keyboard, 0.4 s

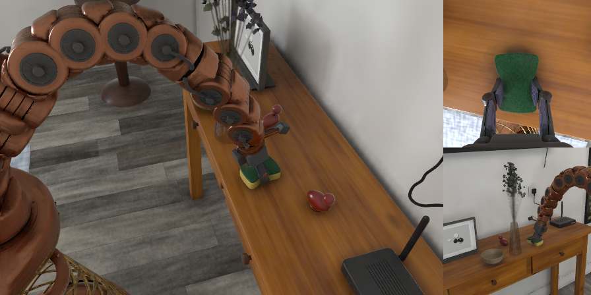R 105 770 719, 23 95 20, 50 6 -87, 45. Camera 793, 1 69 72, 100 -1 0

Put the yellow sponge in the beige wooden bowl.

> d6 r1 w52 x3
